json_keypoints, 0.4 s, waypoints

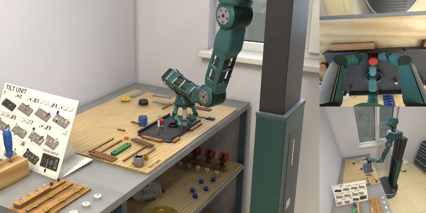R 376 -194 816, -2 0 -100, 54 84 -1, 29, tips 0 -22 151, 20 12 152, -21 12 152. Base. Camera -613 1668 1629, 49 -81 -33, -86 -52 0
{"arm": {"points": [378.0, -194.2, 936.2, 362.3, -214.4, 816.4, 388.9, -172.9, 816.1], "thumb": [0.0, -21.9, 151.2], "index": [20.2, 11.6, 151.7], "middle": [-20.6, 11.9, 151.8]}, "base": [0.0, 0.0, 0.000]}

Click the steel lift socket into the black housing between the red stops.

{"arm": {"points": [375.7, -191.5, 955.3, 352.2, -224.6, 835.6, 394.4, -157.4, 835.0], "thumb": [0.0, -40.8, 152.5], "index": [34.5, 19.7, 152.6], "middle": [-30.3, 17.3, 152.5]}, "base": [0.1, 0.0, 0.000]}
